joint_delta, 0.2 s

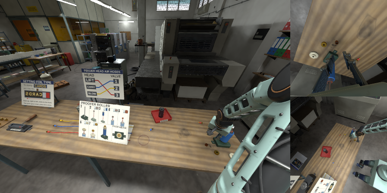R joints 43 26 14 119 -31 18 38, 461 -274 134, 27 -22 -94, 65 76 0, 36. Torso joints 435. Base. Camera 8 145 730, 82 9 -56, 11 -99 0

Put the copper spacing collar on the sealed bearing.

R425561413507456420557500 B500500500
